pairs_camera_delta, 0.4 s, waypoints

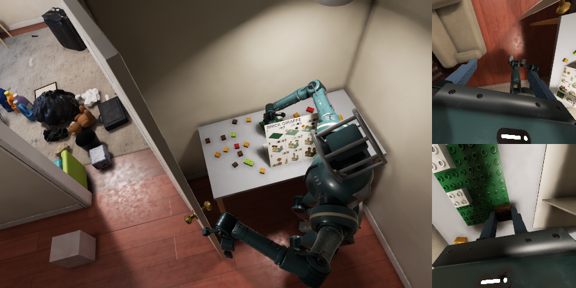R 366 -100 1922, 14 55 82, 33 76 -56, 30. L 66 379 1112, 14 55 82, 21 -83 52, 110. Base. Camera 1625, -14 -55 -82

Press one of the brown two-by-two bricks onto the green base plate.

R: position x=+0 y=+3 z=+5 rotation rx=+0.0 ry=+0.3 rz=-1.4 grip=-29 | L: position x=+0 y=+0 z=+0 | base forward=+0 left=+0 turn_left=+0.0
